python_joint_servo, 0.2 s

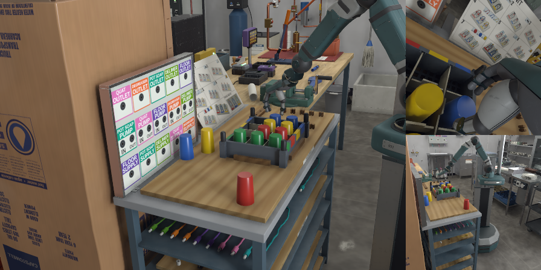R joints 93 25 115 3 0, 50 -548 140, 0 0 -100, -5 -100 0, 54, tips 15 12 124, 24 81 125, 7 81 125. Torso joints 704. Base. Camera 1340 450 689, -62 -69 -37, -73 68 -5
arm.servo_j([1.616, 0.444, 2.006, 0.048, 0.001])
arm.gripper.move(0.054)
arm.move_thumb(0.015, 0.012, 0.124)
arm.move_index(0.024, 0.081, 0.125)
arm.move_middle(0.007, 0.081, 0.125)
torso.move(0.704)
base.move(0.000, 0.000, 0.000)

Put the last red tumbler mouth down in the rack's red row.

arm.servo_j([1.537, 0.369, 2.078, 0.053, 0.000])
arm.gripper.move(0.057)
arm.move_thumb(0.015, 0.011, 0.124)
arm.move_index(0.023, 0.083, 0.125)
arm.move_middle(0.007, 0.082, 0.125)
